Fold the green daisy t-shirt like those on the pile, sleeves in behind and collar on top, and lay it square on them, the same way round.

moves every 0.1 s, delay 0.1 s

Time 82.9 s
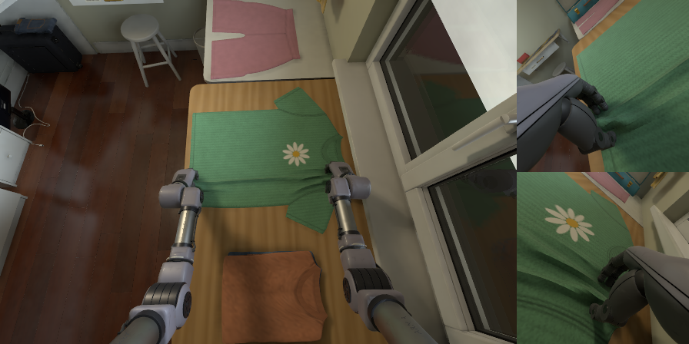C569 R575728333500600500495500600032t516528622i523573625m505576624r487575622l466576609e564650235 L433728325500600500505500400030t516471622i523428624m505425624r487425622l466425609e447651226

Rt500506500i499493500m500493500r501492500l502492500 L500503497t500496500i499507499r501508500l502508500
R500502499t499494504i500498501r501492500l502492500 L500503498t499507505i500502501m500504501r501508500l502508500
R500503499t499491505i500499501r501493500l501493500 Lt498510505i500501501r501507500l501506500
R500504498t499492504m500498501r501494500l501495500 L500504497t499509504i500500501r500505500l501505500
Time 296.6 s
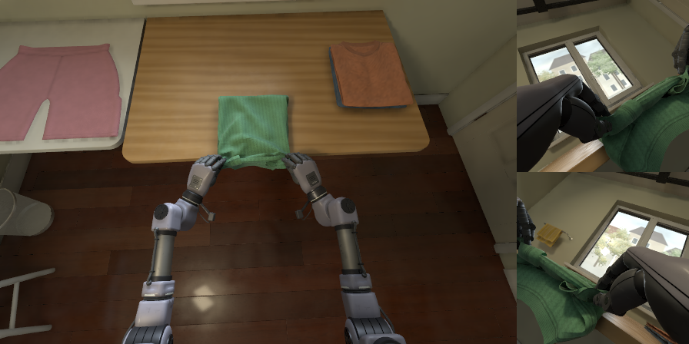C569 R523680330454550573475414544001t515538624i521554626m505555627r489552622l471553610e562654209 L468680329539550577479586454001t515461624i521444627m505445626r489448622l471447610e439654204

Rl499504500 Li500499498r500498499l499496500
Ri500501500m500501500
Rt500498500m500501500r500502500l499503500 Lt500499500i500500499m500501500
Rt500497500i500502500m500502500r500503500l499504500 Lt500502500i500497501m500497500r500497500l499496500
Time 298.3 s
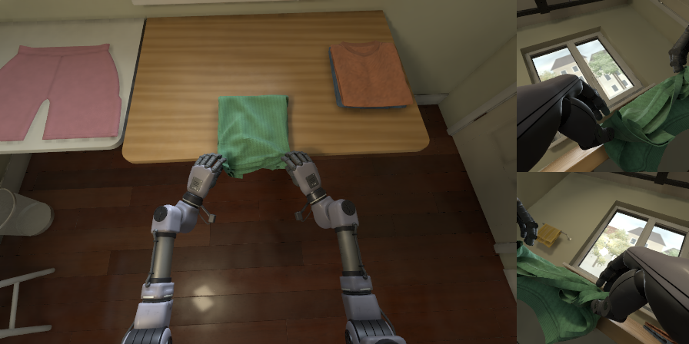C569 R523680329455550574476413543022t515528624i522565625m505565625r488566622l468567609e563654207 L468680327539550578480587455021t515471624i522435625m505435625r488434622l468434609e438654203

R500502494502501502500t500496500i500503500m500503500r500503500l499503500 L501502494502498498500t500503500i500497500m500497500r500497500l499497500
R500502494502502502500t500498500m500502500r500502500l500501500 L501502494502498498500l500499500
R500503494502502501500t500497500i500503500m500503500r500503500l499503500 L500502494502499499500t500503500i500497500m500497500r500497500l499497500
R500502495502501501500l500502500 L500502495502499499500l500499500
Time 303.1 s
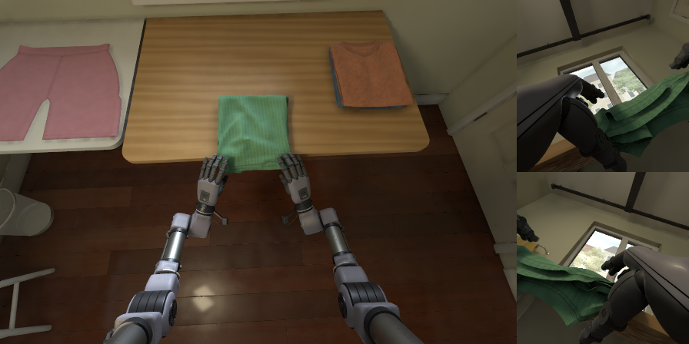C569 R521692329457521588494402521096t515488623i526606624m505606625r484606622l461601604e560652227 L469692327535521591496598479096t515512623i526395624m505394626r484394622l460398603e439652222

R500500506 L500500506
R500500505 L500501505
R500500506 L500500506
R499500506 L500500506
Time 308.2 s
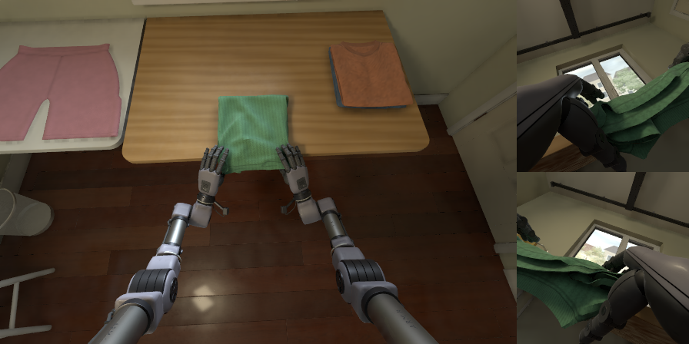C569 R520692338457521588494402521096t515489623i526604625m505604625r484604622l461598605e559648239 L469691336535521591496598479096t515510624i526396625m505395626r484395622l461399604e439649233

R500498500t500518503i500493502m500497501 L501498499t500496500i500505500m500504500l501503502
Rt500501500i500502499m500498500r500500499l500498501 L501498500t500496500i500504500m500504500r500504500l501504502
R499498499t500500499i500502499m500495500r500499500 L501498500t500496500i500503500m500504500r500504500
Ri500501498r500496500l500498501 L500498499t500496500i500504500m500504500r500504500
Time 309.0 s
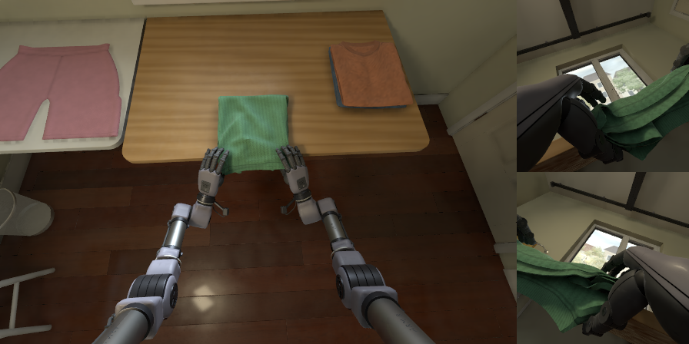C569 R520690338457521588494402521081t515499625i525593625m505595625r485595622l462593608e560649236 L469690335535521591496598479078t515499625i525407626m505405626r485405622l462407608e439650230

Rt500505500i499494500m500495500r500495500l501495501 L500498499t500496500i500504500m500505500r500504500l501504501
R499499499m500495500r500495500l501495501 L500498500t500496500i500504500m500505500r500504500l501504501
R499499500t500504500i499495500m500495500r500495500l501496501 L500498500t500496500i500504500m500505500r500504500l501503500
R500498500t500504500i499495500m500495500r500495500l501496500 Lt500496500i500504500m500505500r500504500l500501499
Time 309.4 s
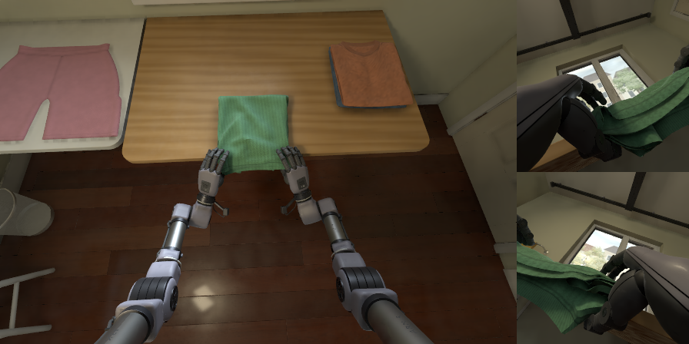C569 R520690337457521588494402521070t515504624i524588625m505589625r485589622l464587609e560650235 L470689335535521591496598479068t515495625i524412626m505411626r485410622l464415610e439650229

R500498499t500504500i499494500m500495500r500495500l501496500 L500499499t500496500i500504500m500505500r500504500l500499499
R500498499501501500500t500504500m500495500r500495500l501496500 L501498499t500496500i500504500m500505500r500505500l499498498
Rt500504500i500495500m500495500r500495500l501496500 L501498499t500496500i500504500m500505500r500505500
R499498500t500504500i500495500m500495500r500495500l501496500 L500498499t500496500i500505500m500505500r500505500l500500498
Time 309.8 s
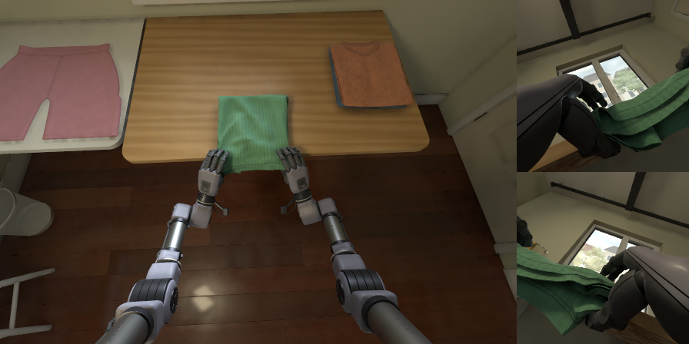C569 R520689337457521588494402520060t515508624i524582625m505584625r486584622l465582609e559650234 L470689335535521591496598479058t515491625i524417626m505417626r486415622l465418611e439650228

Rt500504500i500495500m500495500r500495500l501496500 L500498500t500496500i500505500m500505500r500505500l500502499
R500498499t500506500i500495500m500495500r500495500l501496500 L500498500t500496500i500505500m500505500r500505500l501505500
R500498499i500496500m500495500r500495500l501496500 Lt499496500i500505500m500505500r500505500l501505500
R500498499t500505500i500495500m500495500r500495500l501495500 L501498499t499496500i499506500m500505500r500505500l501506500
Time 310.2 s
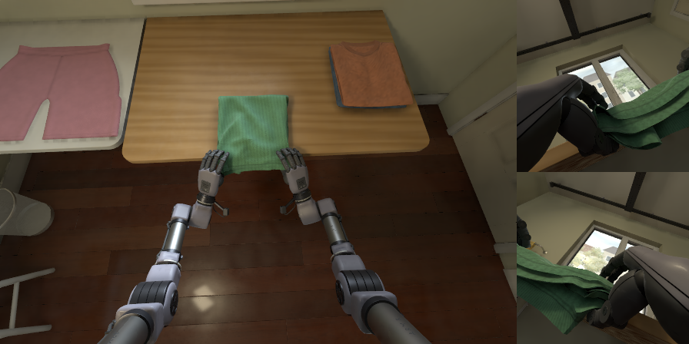C569 R520688337458520588494402520049t515513624i523577625m505578626r486578622l466577609e559650233 L470688335535521591496598479048t516486625i523423626m505423626r486421622l465420609e440651227

Rt500504500i500496500m500495500r500495500l501496500 Lt500496500m500504500r500505500l501505500
R499498499t500505500i500495500m500494500r500495500l501496500 L500498499t500494500i500505500m500504500r500506500l501505500
Rt500505500i500495500m500495500r500495500l501496500 L500499499i500504500m500504500r501506500l501505500
Rt500506500i500495500m500495500r500495500l501495500 L500499499t500495500i500505500m500505500r501506500l501505500
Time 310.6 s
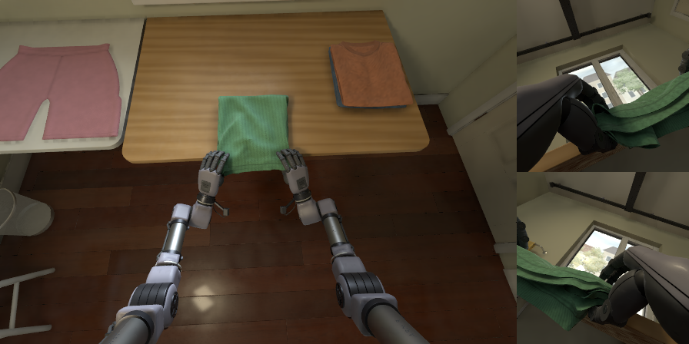C569 R520687337458520588494402520038t515518625i523571625m505572626r487572622l467572609e559651232 L470687335535521591496598479037t515482625i523429626m505429626r487427622l466427609e440651226

R500498500t500505500i500496500m500495500r500496500l501496500 L500498499t500495500i500504500m500505500r500505500l501505500
Rt500505500i500495500m500495500r500495500l501496500 L501498500t500494500i500505500m500505500r500505500l501505500
R500498499t500505500i500495500m500495500r500495500l501496500 L501498500t500494500i500504500m500504500r500504500l501505500
R500499499t500505500i500495500m500495499r500495500l501495500 Lt500494500i500505500m500505500r500505500l501505500
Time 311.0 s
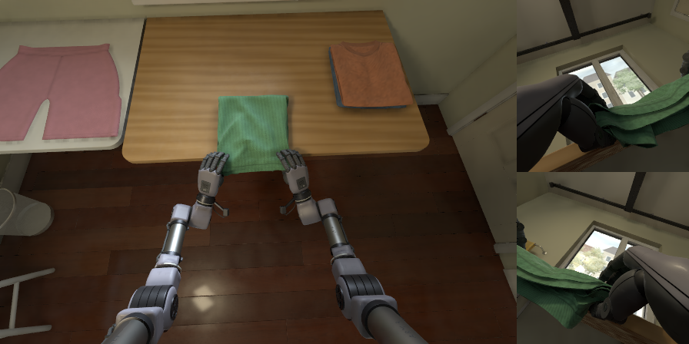C569 R519687337458520588494402520027t515524625i522566625m505566626r488566622l468567609e559651231 L470687334535521591496598479026t515476625i522434626m505434626r488434622l468433609e440651224

R499499499t500506500i500496500m500495499r500496500l501496500 L500498499t500494500i500504500r500504500l501504500
R499499499t500506500i500495500m500495500r500495500l501496500 L500498499t500494499i500505499m500505499r500505499l501504500
R499498499t500506500i500495500m500495500r500495500l501496500 L500498499t500493499i500505499m500505499r500505499l501504500
Rt500506500i499494500m500495500r500495499l501495500 L500499499t500493499i499505499m500506499r500505500l501505500
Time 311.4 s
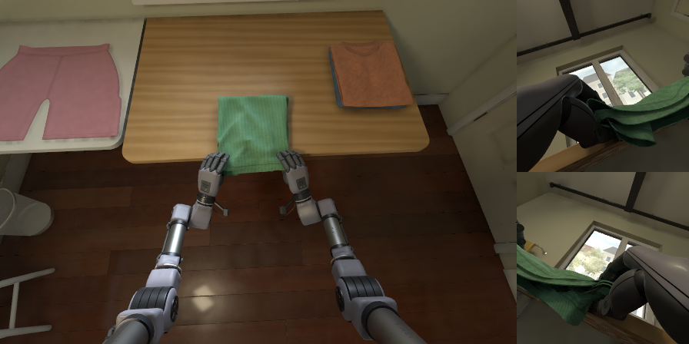C569 R519686336458520588494402520016t515530625i522561626m505561626r488561622l469561609e559651230 L470686334535521591496598479016t515470625i522439626m505439626r488439622l469438609e440652224

R500498500t500506499i499493499m500493499r501493499l501495500 L500499499i500505500m500505500r500505500l501505500
Rt500507499i499493499m500493499l501495500 L500499499t500494500i500505500m500505500r500505500l501505500
R500499499t500507499i499492499m500493499r500494500l501494500 Lt500499500i499506500m500506500r501506499l501505500
Rt500502499m500493499r501494500l501494500 Li499507499m500507499r501506499l501505500
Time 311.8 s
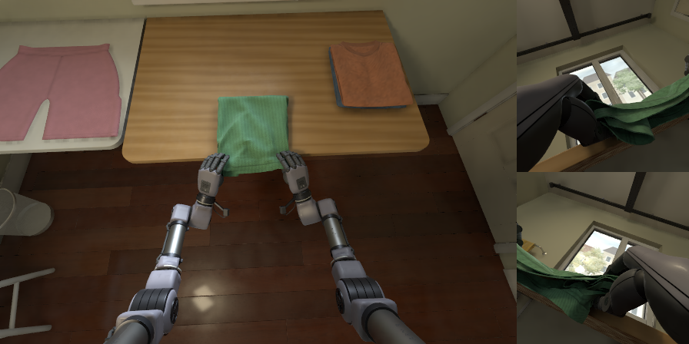C569 R519685336458520588494402520008t515534625i521556626m505556626r489555622l470555610e559651229 L470685334535521591496598479009t515468625i521443626m505443626r488444622l470444609e440652223

Rm500492498r501494499l501494500 Li499508499m500508499r501506500l501505500
Rt500507498i499493498m500495498r501493499 Li499508498m500508498r500505500l501504500
Rt502523493i499488495m500493496 L500500500t500486497m500504498r500505500
Rt504535486i498482492m500490494 Lt502471491i499512495m500507496
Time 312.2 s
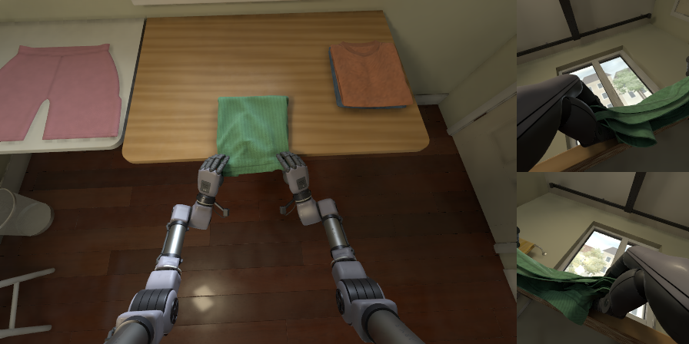C569 R519685336458520588494402520008t515531625i521553626m505553627r489551623l472549610e559652229 L470685334535521591496598479009t515472626i521448626m505448627r489450622l471450610e440652222

Rt505540481i498478489m500488493r501492496 Lt504459483i499518491m500511493
Lt505458481i498521490m500513493
hold
Li498522490
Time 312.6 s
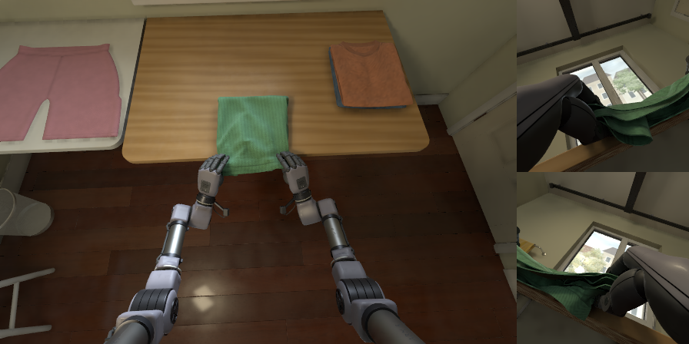C569 R519685336458520588494402519004t515535625i521554626m505554627r489550623l472548610e559652229 L470685334535521591496598479005t515467625i521447626m505447627r489451623l472451609e440652222

Lt505460481i498523490m500514493
hold
hold
Li498523489m500515492
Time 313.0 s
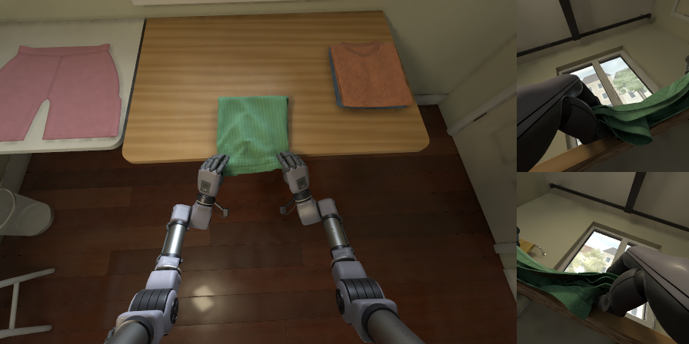C569 R519685336458520588494402519004t515535625i521554626m505554627r489550623l472548610e559652229 L470685334535521591496598479004t515467626i521447626m505447627r489451623l472451609e440652222

Lt505459480
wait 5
R500498499497499500500 L500496499498501501500
R500493500495498499500 L500491500496502501500
R501486499493497498500t505537482 L500484500494502501500
R501480501491497498500 L500479501493503502500
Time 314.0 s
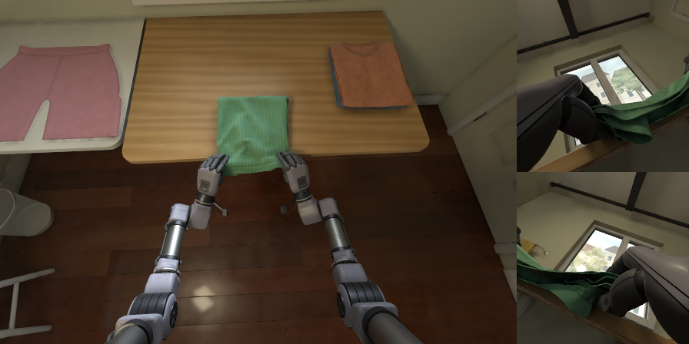C569 R519684336456523587493403522004t515535625i521554626m505554627r489549622l472548610e560652226 L471683334536524590495597476004t515467626i521447626m505447627r489451623l472451609e440652220

R501478502491497498500 L500477502492503502500
R500477503491497498500 L499477503492503501500
R500477504491496498500 L499476504491504501500
R501476505491497499500 L500477505491504501500
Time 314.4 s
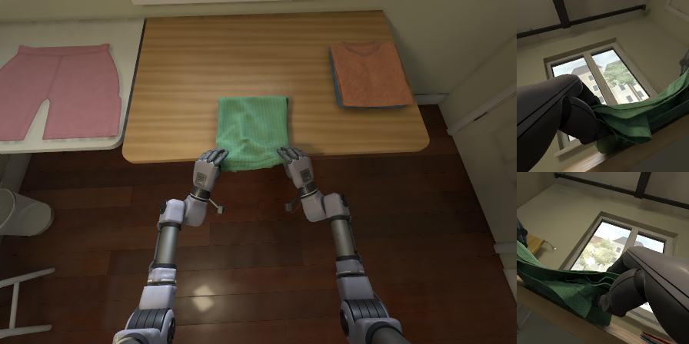C569 R519676337453535581488407534004t515535625i521554626m505553626r489548622l472548610e561653217 L471675335539535585491594466004t515467626i521447626m505448627r489451623l472451609e439653211

R501476506491497499500 L499476507491503501500
R501476507491497499500 L499477507491503501500
R501477508491497498500 L498477508490503501500
R500476509490497498500 L499477508490503501500
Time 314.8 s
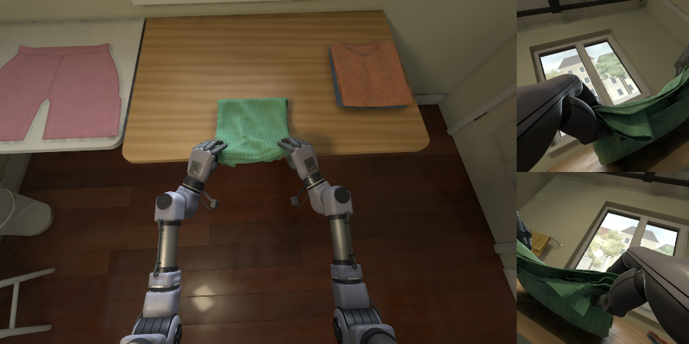C569 R519666339450546573485412545004t515535625i521554626m505553626r489547622l472548610e556654214 L470666337543546578488588455004t515467626i521448626m505448627r489451623l472451609e444654209

R500478508490498499500 L499478508490502500500
R500477507490498499500 L499478507490502500500
R500478506490498499500 L499478506490502500500
R500477507490498499500 L500477506490502500500
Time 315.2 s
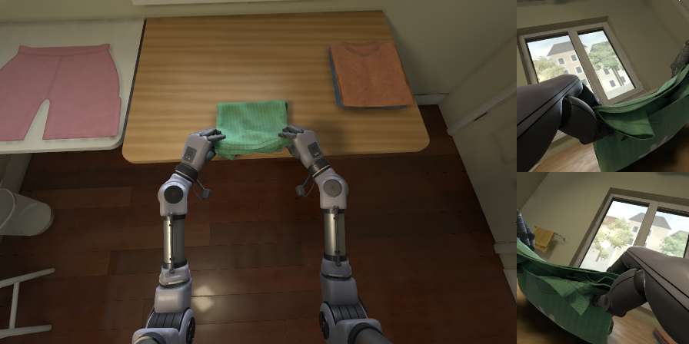C569 R519657342448557564481420556003t515535625i521554626m505553626r489547622l472548610e548653218 L470656340546556569486581443004t515467626i521448626m505448627r489451623l472451609e451653213

R500478507490498499500 L499477507490502500500
R500477507490498499500 L499477507489502500500
R500477506490498499500 L499477506489502501500
R500477506490498499500 L500477506490502501500
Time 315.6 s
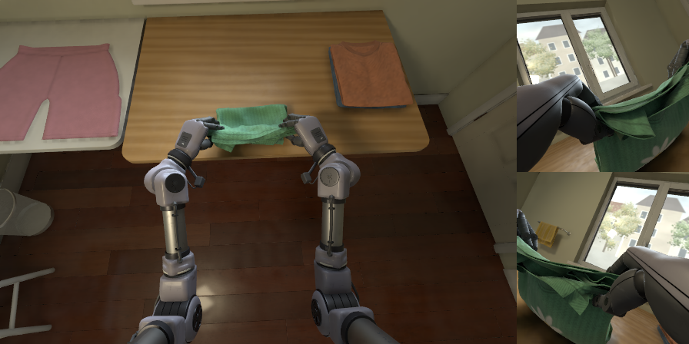C569 R519647344447566553478429567004t515535625i521554626m505553626r489547621l472548610e544651225 L470647342548565558484572432004t515467626i521448626m505448627r489452623l472451609e454652221

R500477506490498500500 L500476506490502500500
R500477506490499500500 L499477506490501500500
R500481505492499499500 L499482505492501500500
R500487503494499499500 L500487503495501500500
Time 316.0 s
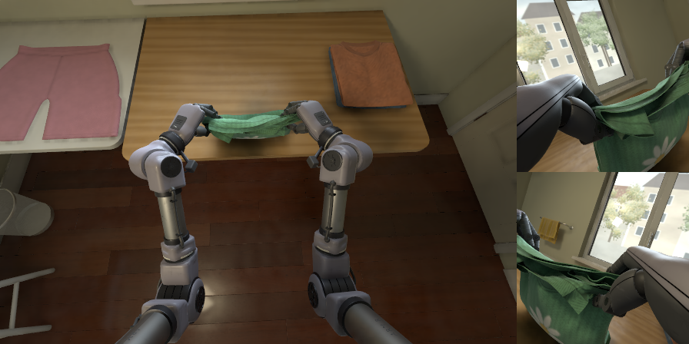C569 R519638346446573542476439576004t515535625i521554626m505553626r489547621l472548610e542649234 L470638344549573547482561423004t515467626i521448626m505448627r489452623l472451609e455649231

R500493501 L500493501497501500500
hold
hold
hold
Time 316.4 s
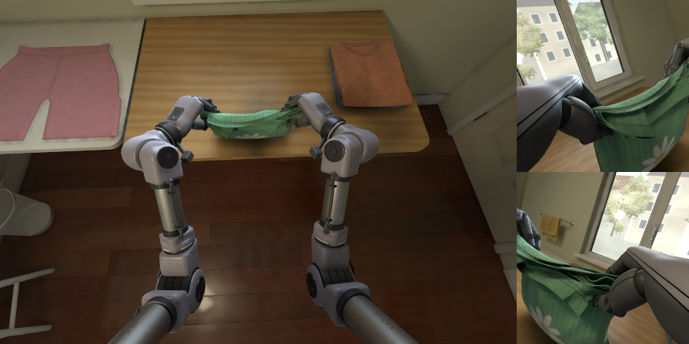C569 R519635347447576537475444579004t515535625i521554626m505553626r489547621l472548610e542647238 L470634344550576542481557420004t515467626i521448626m505448627r489452623l472451609e455648235

hold
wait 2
R500497500 L500497500
R500491500e500491500 L500491500e501491500
R500484501e500483500 L500484500e500483499
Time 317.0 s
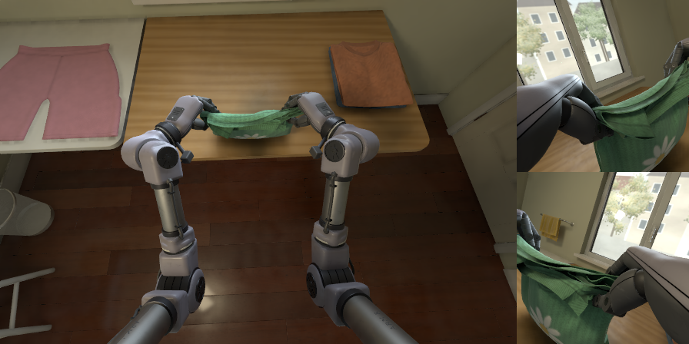C569 R519634347447576537475444579004t515535625i521554626m505553626r489547621l472548610e542647239 L470634344550576542481557420004t515467626i521448626m505448627r489452623l472451609e455648235

R500478501e500478500 L500478500e500478500
R500474500e499478502 L500474500e501478502
R500473499e499478502 L500473500e501478503
R500477500e500479501 L500476501e500479501
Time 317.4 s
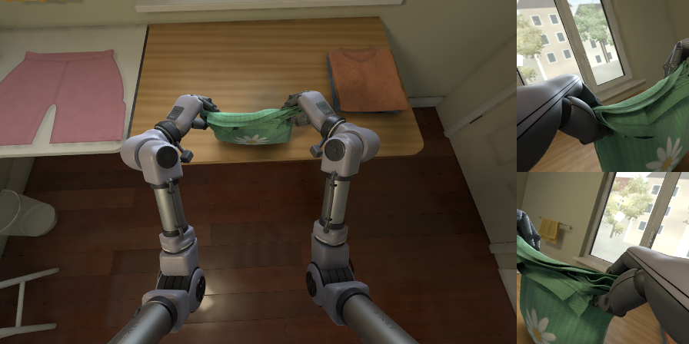C569 R519633347447576537475443579004t515535625i521554626m505553626r489547621l472548610e541648239 L470633344550576542481557420004t515467626i521448626m505448627r489452623l472451609e456649235

R500480500e500479500 L500479500e500479500
R500479500e500479500 L500479500e500479500
R500480500e501479499 L499480500e500479499
R500480500e501479500 L499480500e500479499
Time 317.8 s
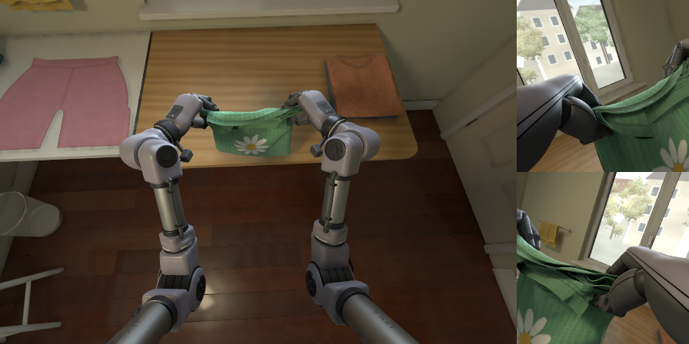C569 R519633347447576537475443579004t515535625i521554626m505553626r489547621l472548610e541648239 L470632344550576542481557420004t515467626i521448626m505448627r489452623l472451609e456648236

R500479500e501478500 L500479500e500478499
R500478500e500478500 L500478500e501478500
R501478500e500478500 L500478500e500478500
R500478500e500478500 L500478500e500478500
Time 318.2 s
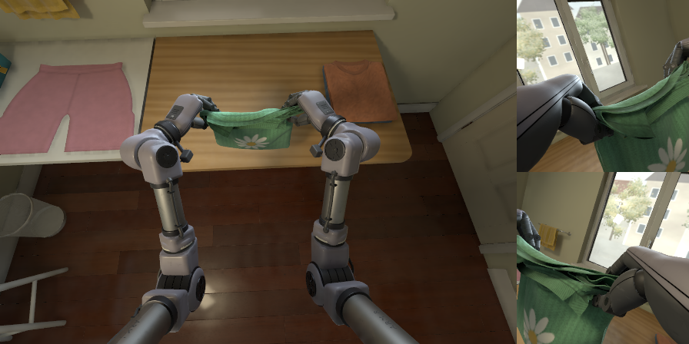C569 R519633347447576537475443579004t515535625i521554626m505553626r489547621l472548610e541648239 L470633344550576542481557420004t515467626i521448626m505448627r489452623l472451609e456649235

R500480500e501479499 L500480500e500479499
R500485500e501480497 L500485500e500480497
R500493499e501488497 L500493500e499488497
hold
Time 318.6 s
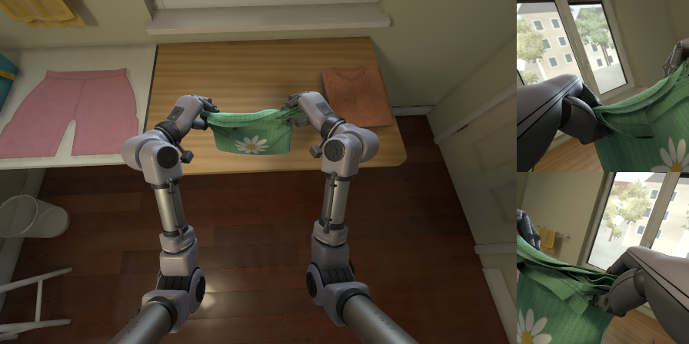C569 R519635347447576537475443579004t515535625i521554626m505553626r489547621l472548610e542648239 L470634344550576542481557420004t515467626i521448626m505448627r489452623l472451609e456649235

R500500500
hold
hold
hold
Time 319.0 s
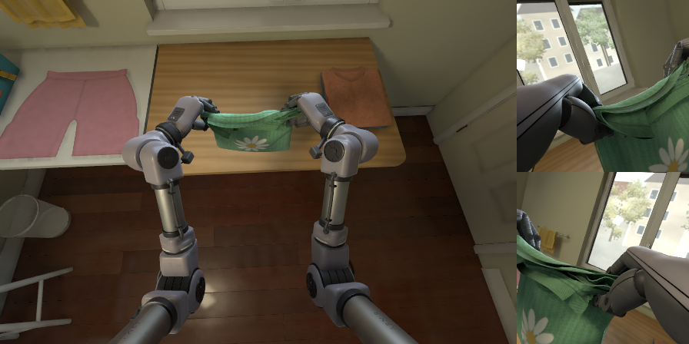C569 R519635347447576537475443579004t515535625i521554626m505553626r489547621l472548610e542647238 L470634344550576542481557420004t515467626i521448626m505448627r489452623l472451609e455648235

hold
hold
hold
hold
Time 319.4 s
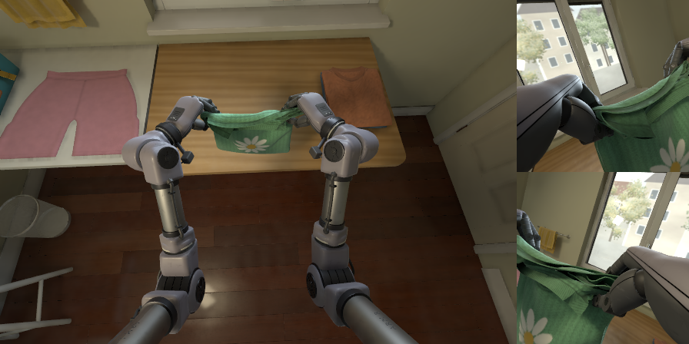C569 R519635347447576537475443579004t515535625i521554626m505553626r489547621l472548610e542647238 L470634344550576542481557420004t515467626i521448626m505448627r489452623l472451609e455648235

hold
hold
hold
L499499500
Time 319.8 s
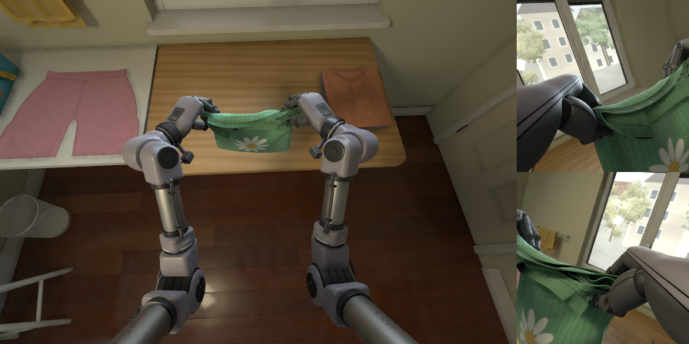C569 R519635347447576537475443579004t515535625i521554626m505553626r489547621l472548610e542647238 L470634344550576542481557420004t515467626i521448626m505448627r489452623l472451609e455648235

hold
hold
hold
hold
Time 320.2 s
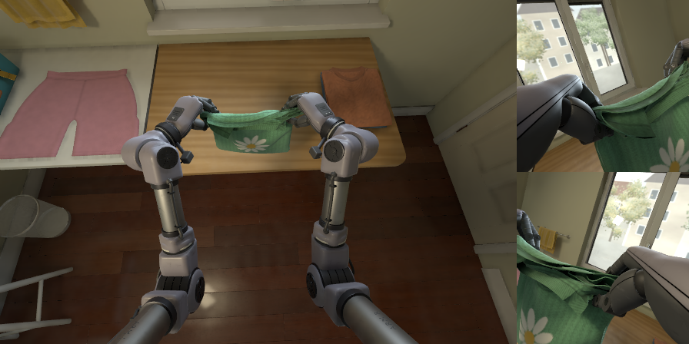C569 R519635347447576537475443579004t515535625i521554626m505553626r489547621l472548610e542647238 L470634344550576542481557420004t515467626i521448626m505448627r489452623l472451609e455648235

hold
hold
hold
hold
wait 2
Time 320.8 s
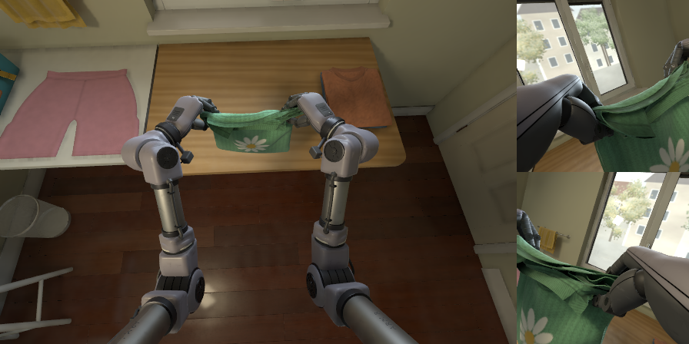C569 R519635347447576537475443579004t515535625i521554626m505553626r489547621l472548610e542647238 L470634344550576542481557420004t515467626i521448626m505448627r489452623l472451609e455648235

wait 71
B501497500
B503491500
B505483500
B508474500
B511467501
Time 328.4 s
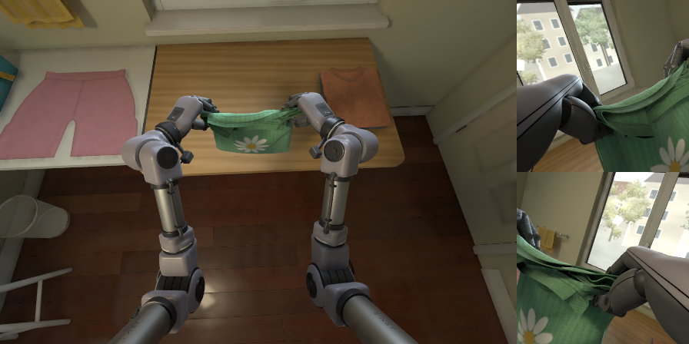C569 R519635347447576537475443579004t515535625i521554626m505553626r489547621l472548610e542647238 L469634344550576542481557420004t515467626i521448626m505448627r489452623l472451609e455648235

B513460501
B515453501
B517447500
L501500500 B519440500
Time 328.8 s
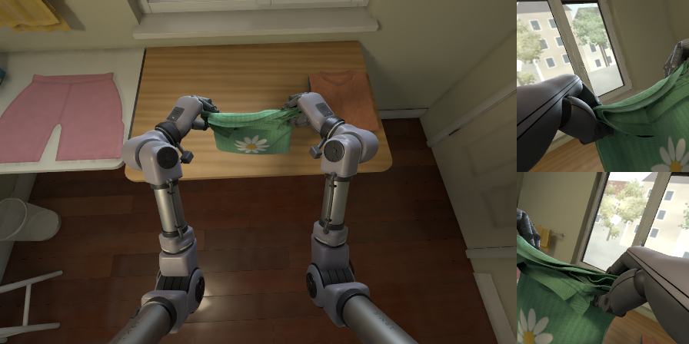C569 R519635347447576537475443579004t515535625i521554626m505553626r489547621l472548610e542647238 L469634344550576542481557420004t515467626i521448626m505448627r489452623l472451609e455648235

B520437501
B522433501
B522433501
B522432501
